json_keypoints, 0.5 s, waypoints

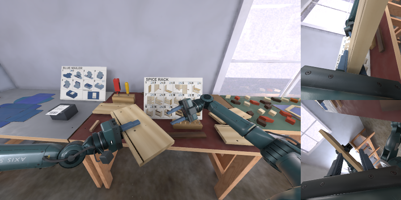R 476 -190 944, -16 96 -25, -44 -29 -85, 44. L 423 -21 975, 40 -91 -1, -1 1 -100, 16. Base. Head -11 29. Camera 119 -17 1259, 86 -16 -49, -19 -98 0
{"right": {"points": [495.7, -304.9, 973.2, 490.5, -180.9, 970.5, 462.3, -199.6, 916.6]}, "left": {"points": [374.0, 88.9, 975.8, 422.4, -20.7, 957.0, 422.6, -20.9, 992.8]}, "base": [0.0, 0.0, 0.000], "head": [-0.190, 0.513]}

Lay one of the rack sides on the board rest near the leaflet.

{"right": {"points": [482.2, -251.1, 980.9, 446.5, -135.6, 1009.5, 443.1, -138.5, 946.1]}, "left": {"points": [365.0, 77.8, 983.9, 406.2, -34.8, 973.2, 406.4, -34.9, 993.2]}}
